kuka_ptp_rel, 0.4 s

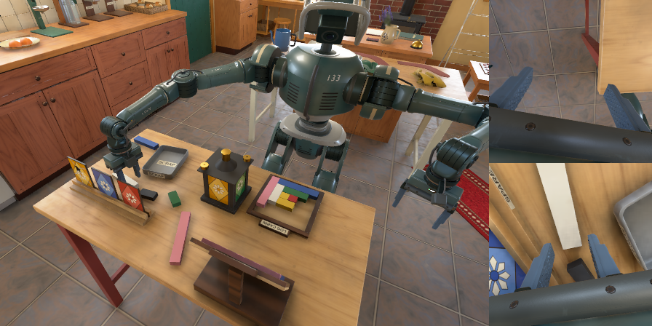R joints 86 44 -97 38 -84 81 -87, 581 -480 846, 0 1 -100, -99 16 0, 46. L joints 117 82 -113 113 -85 92 12, 378 400 940, 0 0 -100, -30 -95 0, 96. Torso joints 341. Base. Camera 1029 168 1510, -69 -32 -64, -44 90 3

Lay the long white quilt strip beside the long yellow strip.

R: PTP_REL {A1 -2.11, A2 -1.11, A3 0.11, A4 -1.91, A5 0.13, A6 -1.82, A7 -0.96}
